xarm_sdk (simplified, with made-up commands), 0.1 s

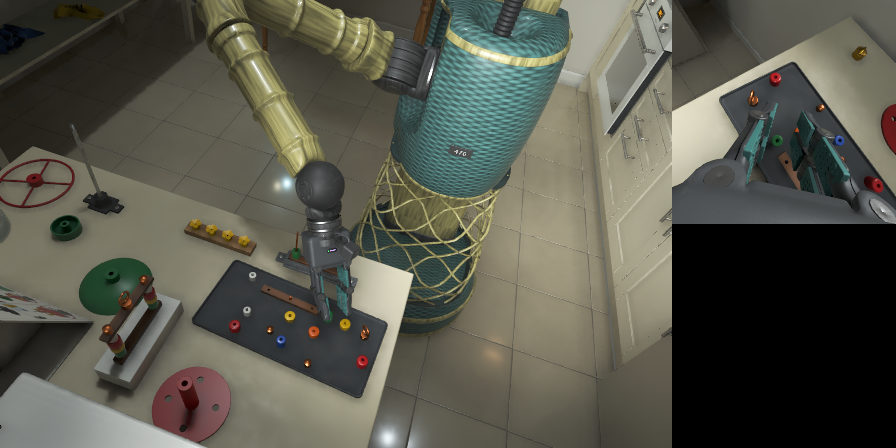R 742 -177 80, 46 35 -82, 60 -80 0, 30. Base. Camera 1188 -121 818, -65 -11 -75, -29 95 11
arm.set_servo_cartesian([741.8, -177.4, 79.6, -179.8, -35.2, 36.5])
arm.set_gripper_position(225)
base.move(0.0, 0.0, 0.0)

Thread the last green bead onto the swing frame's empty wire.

arm.set_servo_cartesian([741.2, -178.5, 67.3, -179.8, -35.2, 36.5])
base.move(-0.2, 0.0, 0.0)
